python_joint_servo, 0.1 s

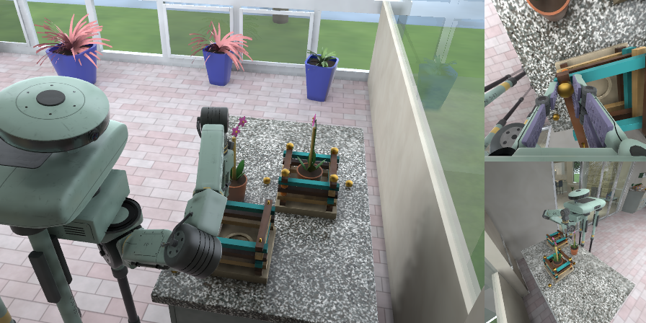R joints 38 119 -50 119 -44 105 26, 459 177 158, 0 0 -100, 95 -30 0, 24. Torso joints 610. Base. Camera 688 -748 967, -14 79 -59, 99 17 0
arm.servo_j([0.655, 2.071, -0.877, 2.079, -0.772, 1.832, 0.453])
arm.gripper.move(0.024)
torso.move(0.610)
base.move(0.000, 0.000, 0.000)

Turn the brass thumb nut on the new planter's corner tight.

arm.servo_j([0.666, 2.082, -0.879, 2.078, -0.766, 1.822, 0.826])
arm.gripper.move(0.018)
